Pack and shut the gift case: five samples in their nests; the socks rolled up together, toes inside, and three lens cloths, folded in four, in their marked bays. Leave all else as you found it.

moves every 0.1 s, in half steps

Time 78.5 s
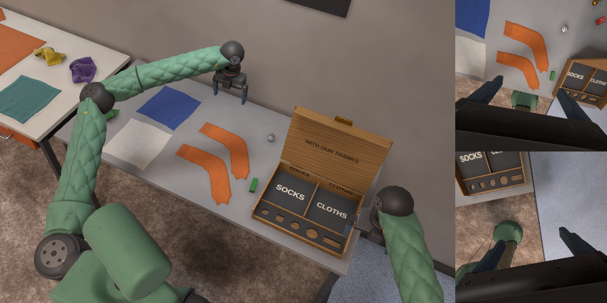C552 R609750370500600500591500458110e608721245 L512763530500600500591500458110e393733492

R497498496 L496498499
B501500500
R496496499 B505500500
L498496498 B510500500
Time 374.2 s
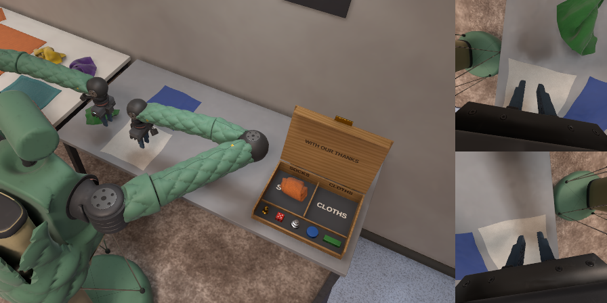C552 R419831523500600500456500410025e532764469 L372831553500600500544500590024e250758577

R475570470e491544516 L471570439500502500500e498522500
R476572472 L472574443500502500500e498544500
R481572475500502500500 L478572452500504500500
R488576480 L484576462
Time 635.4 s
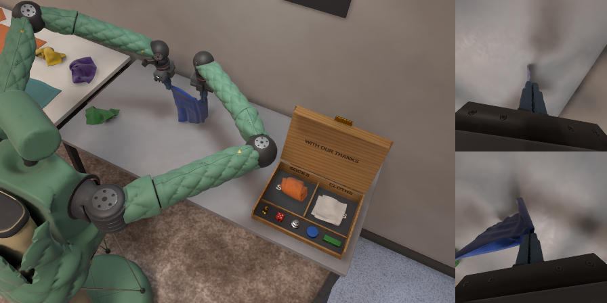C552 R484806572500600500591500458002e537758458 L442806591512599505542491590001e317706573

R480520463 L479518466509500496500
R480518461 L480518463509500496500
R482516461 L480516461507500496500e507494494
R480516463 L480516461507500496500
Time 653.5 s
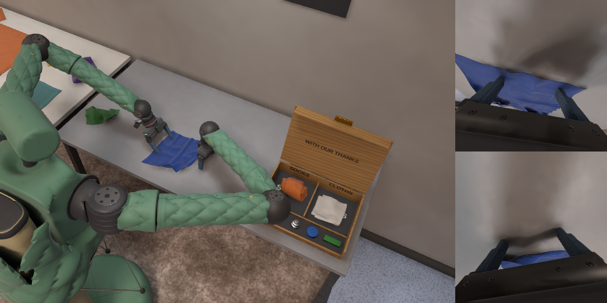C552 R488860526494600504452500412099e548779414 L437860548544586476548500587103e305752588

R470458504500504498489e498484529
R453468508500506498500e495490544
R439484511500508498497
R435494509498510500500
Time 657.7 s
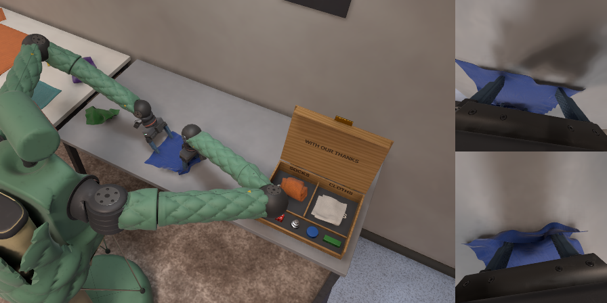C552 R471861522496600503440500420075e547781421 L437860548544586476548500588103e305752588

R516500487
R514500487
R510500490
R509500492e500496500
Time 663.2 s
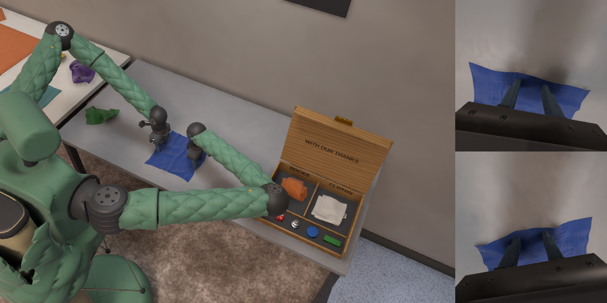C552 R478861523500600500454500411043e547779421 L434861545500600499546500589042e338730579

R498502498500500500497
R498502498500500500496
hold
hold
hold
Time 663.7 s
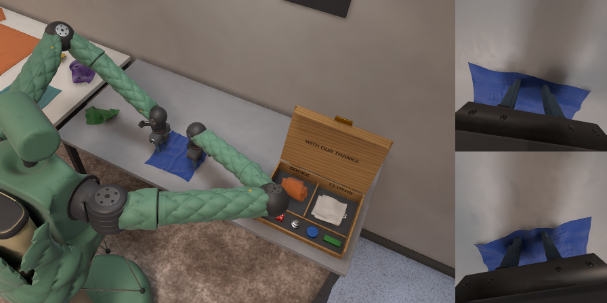C552 R478861523500600500454500411039e547779421 L433861545500600500546500589042e338730579

R498502500500500500497 L498498500500500500495
R498502500500500500496
hold
R498502498
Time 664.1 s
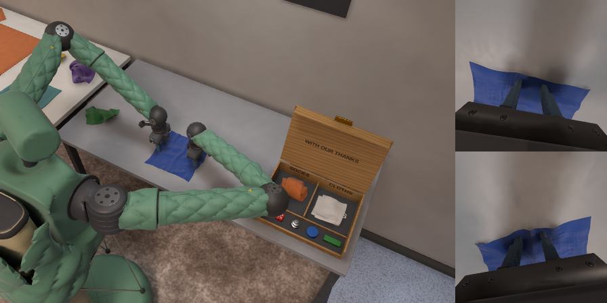C552 R478861523500600500454500411035e547779421 L434861545500600500546500589037e338730579

hold
hold
R498502498500500500497 L498500498500498500496
R498502498500500500496
L498498498500500500500
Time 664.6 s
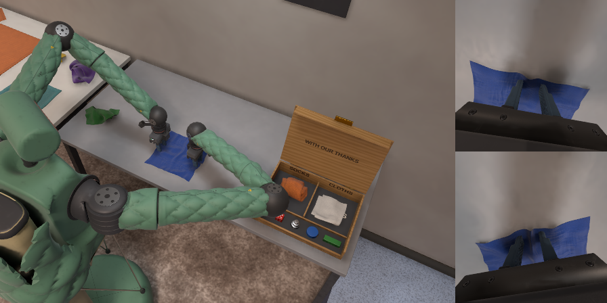C552 R478861523500600500454500411032e547779421 L434861545500600500545500589033e338730579

hold
R498502498500500500497 L498500498500500500496
R498502498500500500508
hold
hold
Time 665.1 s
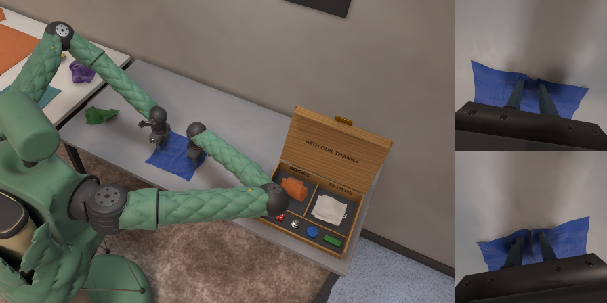C552 R478861523500600500454500411029e547779421 L434861545500600500545500589029e338730579

R498502498500500500496 L498498498500500500496
hold
hold
hold
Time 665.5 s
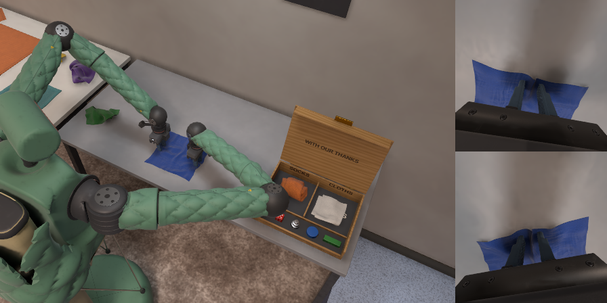C552 R478861523500600500454500411026e547779421 L434861545500600500545500589025e338730579

hold
hold
R498502498500500500496 L498500498500500500496
hold
hold
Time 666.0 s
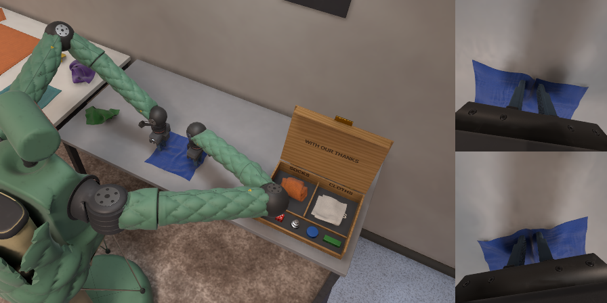C552 R478861523500600500454500411022e547779421 L434861545500600500545500589021e338730579

hold
hold
hold
R498502498500500500496 L498498500500500500496
hold
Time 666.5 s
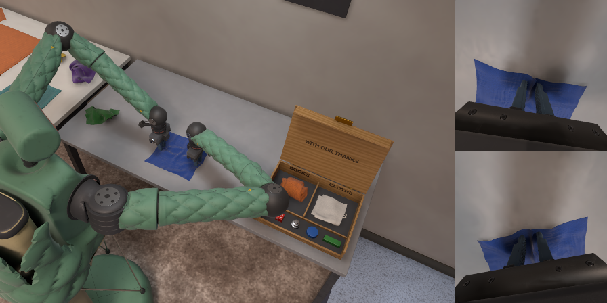C552 R478861523500600500454500411020e547779421 L434861545500600500545500589017e338730579

hold
hold
R498502498500500500495 L498500498500500500496
hold
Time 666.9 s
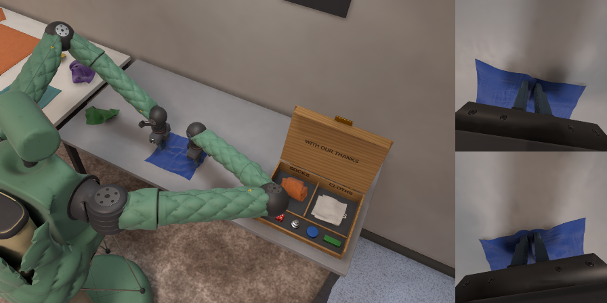C552 R478861523500600500454500411014e547779421 L434861545500600500545500589014e338730579

hold
hold
R498502498500500500493 L498498498500500500493
R498502498500500500493 L498498498500500500493
R498502498500500500495 L498500498500500500495
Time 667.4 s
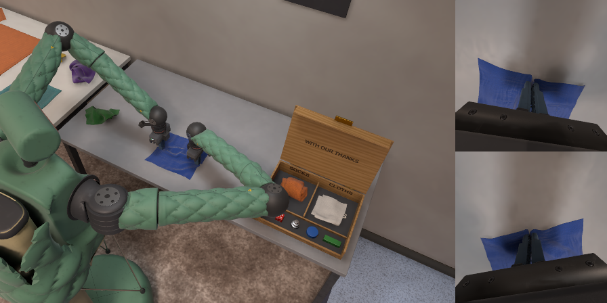C552 R478861523500600500454500411004e547779421 L434861545500600500545500589002e338730579

hold
hold
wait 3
R500494498 L496492501
R500484498 L494482501e502496498
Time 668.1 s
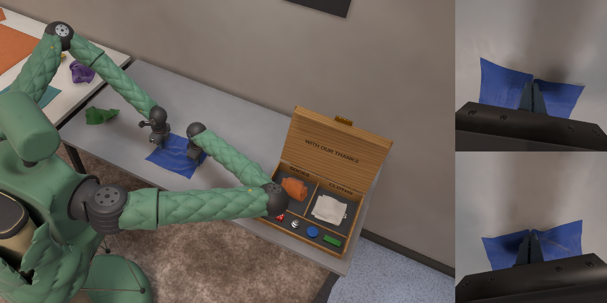C552 R478861523500600500454500411002e547779421 L434861545500600500545500589002e337730579

R502468498 L494468501
R501456496 L494456499
R499448496 L493450497
R497446496 L496446499
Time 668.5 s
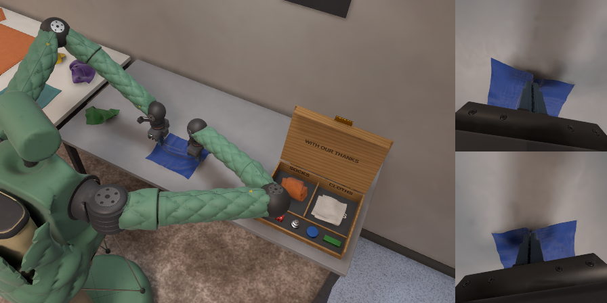C552 R479855523500600500454500411002e548777419 L433855546500600500545500589002e334724578

R500446500 L498446500
R500448500e501478504 L496448501
R500448500 L498448498e493478493
R498444498 L498446498e494478493
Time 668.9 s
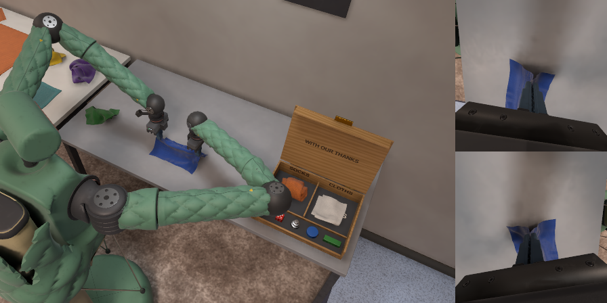C552 R479843523500600500454500411002e548772419 L433843546501600500545500589002e330718576

R498448498 L498448498
R496454499 L498454498
R496464501 L498464498
R498474500 L498476500
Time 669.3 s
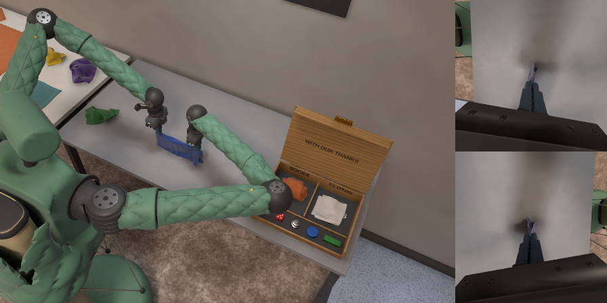C552 R479834523500600500454500411002e548769418 L433834546500600500545500589002e327714575

R498486498 L498486500
hold
hold
hold
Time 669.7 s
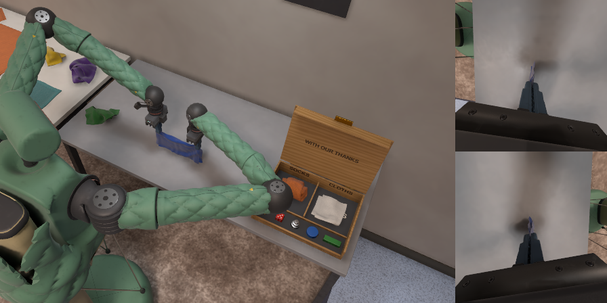C552 R479833523500600500454500411002e548768418 L433832546500600500545500589002e327713575

hold
hold
hold
hold
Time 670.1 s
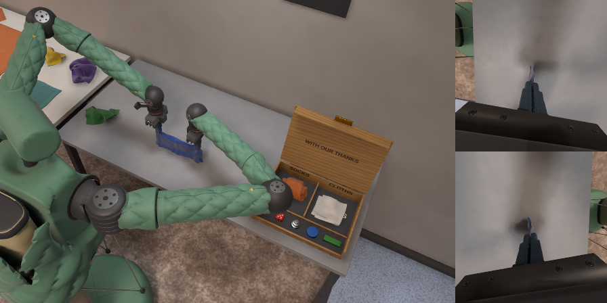C552 R479833523500600500454500411002e548768418 L433832546500600500545500589002e327713575

hold
hold
hold
hold
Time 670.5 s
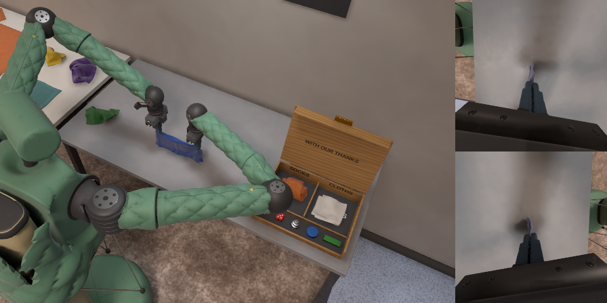C552 R479833523500600500454500411002e548768418 L433832546500600500545500589002e327713575

hold
hold
R501500504498500500500 L498500502498500500500
R502504508495500503500 L502504508496500503500
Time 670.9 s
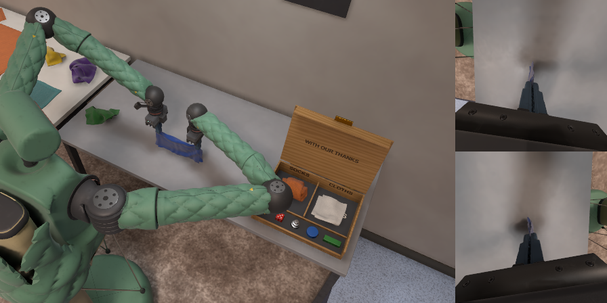C552 R479833523500600500454500411002e548768418 L433832546500600499545501589002e327713575

R505510515491500504500 L505510515493500504500
R508514519489500504500 L508514519489500506500
R509516523489500506500 L509518523487500507500
R509516525487500507500 L511518524485500507500
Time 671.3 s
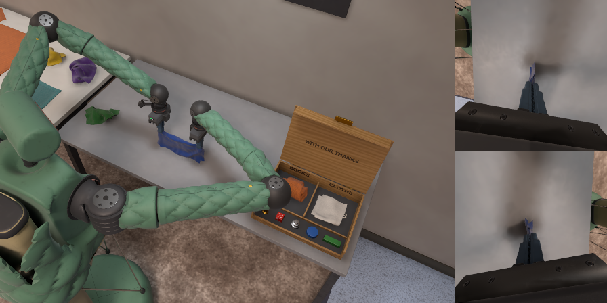C552 R481836527496600492455491411002e547770423 L435836550496600492545509589002e328720577

R511516524485500507500 L511518524485500507500
R511518524485500507500 L511518524487500505500
R511518524487500507500 L509520523487500507500
R511518524487500507500 L509520525485500507500
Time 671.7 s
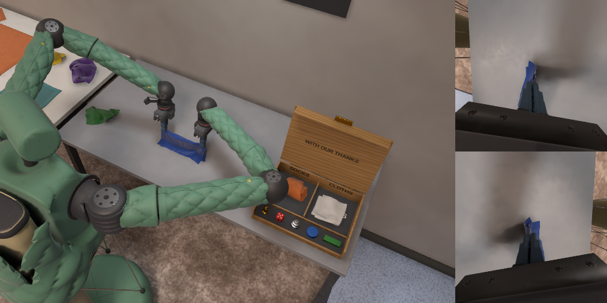C552 R484840532490598482455479413002e546772430 L437840555491598482544520587002e330729580

R511518524487500507500 L511518524485500507500e526552509
R512518526485500507500 L511518524485500507500e528550506
R512518526485500507500 L511518524487500507500
R509518525487500507500 L511518524487500507500
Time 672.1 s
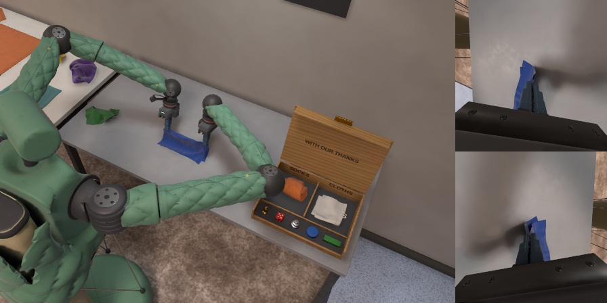C552 R486844537486595473457469415002e544774438 L440844560486595473543531585002e333737582

R509518525487500505500 L511516524487500507500
R511518524485500505500 L511518524485500507500
R511518524485500507500 L509520525485500507500
R511518524487500507500e481516549 L509520525487500507500
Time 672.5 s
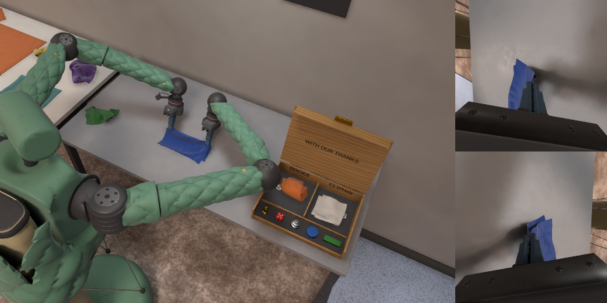C552 R490849543481590462459457420002e541777446 L443849566481590462541543581002e337746582

R511518524487500507500e480514551 L511518524487500507500
R511516524487500507500 L511518524485500507500
R509516525485500507500 L509518525485500507500
R511518524485500507500 L509518525487500507500
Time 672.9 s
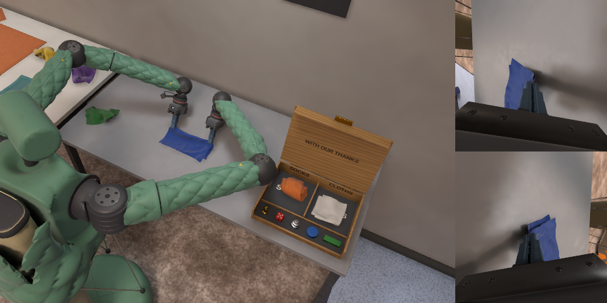C552 R492854549476585453461447424002e538780454 L446853572476585453538553576002e343755582

R509516523487500505500 L511516522489500506500
R508514519489500504500 L510514518489500504500
R505510515493500504500 L505510515491500504500
R504506509495500503500 L502506510495500503500
